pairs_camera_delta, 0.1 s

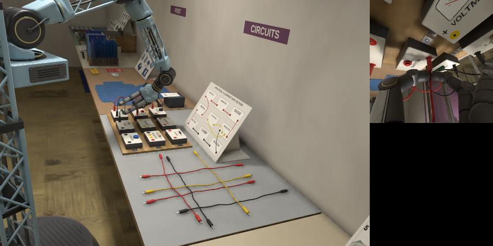R -274 -88 1745, -65 57 49, -53 12 -84, 1, tips 0 -16 158, 30 122 159, 0 9 161, -30 121 160. Base. Camera 712, 8 -92 -39

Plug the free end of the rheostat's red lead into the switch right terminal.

position x=+0 y=+1 z=+0 grip=-1 thumb thumb_x=+0 thumb_y=+0 thumb_z=+0 index index_x=+0 index_y=+3 index_z=-3 middle middle_x=+0 middle_y=-6 middle_z=-1 ring ring_x=+0 ring_y=+3 ring_z=-3 | base forward=+0 left=+0 turn_left=+0.0
